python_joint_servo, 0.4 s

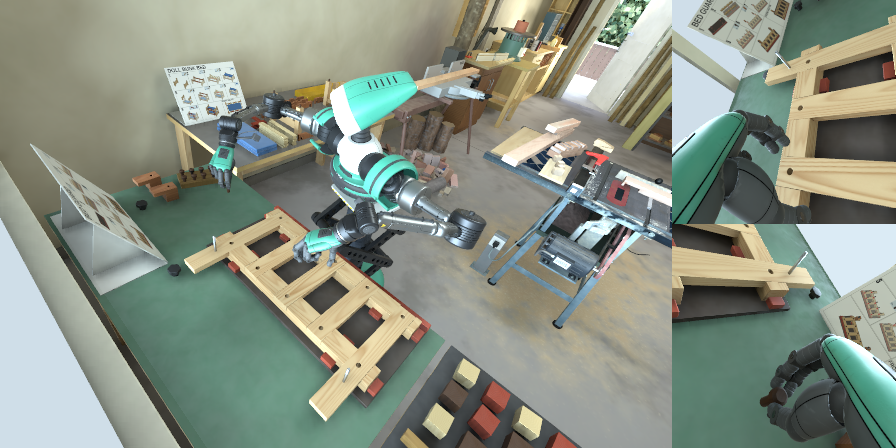R joints 104 66 -84 109 99 -60 -11, 534 -181 97, 0 0 -100, 60 80 0, 13, tips 15 33 124, 24 61 126, 6 60 125, -10 43 56, -22 42 51. L joints 56 100 -27 115 116 -65 -22, 454 348 170, 2 1 -100, -76 65 -1, 67, tips 15 -6 124, 24 -88 125, 6 -88 125, -10 -40 66, -22 -39 60. Torso joints 162. Base. Camera 830 851 849, -49 -58 -65, -84 52 16
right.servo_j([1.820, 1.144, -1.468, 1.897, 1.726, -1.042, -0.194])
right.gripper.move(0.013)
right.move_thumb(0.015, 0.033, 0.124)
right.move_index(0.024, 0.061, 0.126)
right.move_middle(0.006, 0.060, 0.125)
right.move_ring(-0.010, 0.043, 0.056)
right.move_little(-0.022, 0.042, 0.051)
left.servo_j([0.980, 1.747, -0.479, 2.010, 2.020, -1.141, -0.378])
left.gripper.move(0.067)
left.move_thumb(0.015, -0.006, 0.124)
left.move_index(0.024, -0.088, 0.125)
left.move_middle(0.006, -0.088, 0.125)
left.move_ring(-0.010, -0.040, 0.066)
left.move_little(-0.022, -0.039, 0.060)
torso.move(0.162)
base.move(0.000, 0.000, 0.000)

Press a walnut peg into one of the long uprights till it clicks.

right.servo_j([1.842, 1.004, -1.460, 2.046, 1.598, -1.036, 0.071])
right.gripper.move(0.000)
right.move_thumb(0.017, 0.046, 0.120)
right.move_index(0.023, 0.054, 0.123)
right.move_middle(0.006, 0.054, 0.123)
right.move_little(-0.021, 0.041, 0.052)
left.servo_j([0.981, 1.748, -0.479, 2.010, 2.022, -1.140, -0.379])
left.move_little(-0.021, -0.039, 0.060)
